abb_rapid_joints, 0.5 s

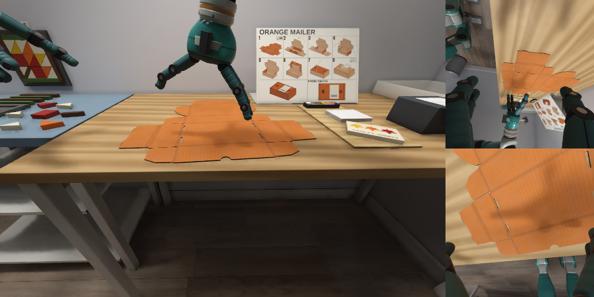R joints 109 34 -86 78 -82 66 -10, 546 45 891, 7 22 -97, -24 -94 -23, 126, tips 0 -101 126, 12 102 129, -12 102 129. L joints 90 94 -76 93 -41 64 18, 506 310 977, 11 -63 -77, 98 18 0, 126, tips 0 75 145, 12 -74 147, -12 -74 147. Torso joints 438. Base. Head 0 32. Camera 193 0 997, 85 0 -53, 0 -100 0
T_ROB_R: MoveAbsJ [109.1,34.0,-85.5,78.2,-81.8,66.5,-9.7], vmax, fine, tool0;
T_ROB_R: g_MoveTo 126.1;
T_ROB_R: Set_thumb [0.0,-101.3,125.8];
T_ROB_R: Set_index [11.5,102.4,128.5];
T_ROB_R: Set_middle [-11.5,102.4,128.5];
T_ROB_L: MoveAbsJ [89.8,93.6,-76.4,92.6,-40.8,64.0,17.5], vmax, fine, tool0;
T_ROB_L: g_MoveTo 126.1;
T_ROB_L: Set_thumb [0.0,75.1,145.4];
T_ROB_L: Set_index [11.5,-74.0,146.6];
T_ROB_L: Set_middle [-11.5,-74.0,146.5];
Set_torso [437.7];
Set_base [0.0,0.0,0.0];
Set_head [0.0,31.9];

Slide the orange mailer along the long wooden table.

T_ROB_R: MoveAbsJ [110.8,31.6,-86.6,75.7,-92.7,75.8,-14.1], vmax, fine, tool0;
T_ROB_R: Set_thumb [0.0,-102.0,125.2];
T_ROB_R: Set_index [11.5,102.7,128.3];
T_ROB_R: Set_middle [-11.5,102.7,128.3];
T_ROB_L: MoveAbsJ [89.6,93.4,-76.4,92.5,-40.8,64.0,17.4], vmax, fine, tool0;
Set_base [0.0,-0.1,0.0];
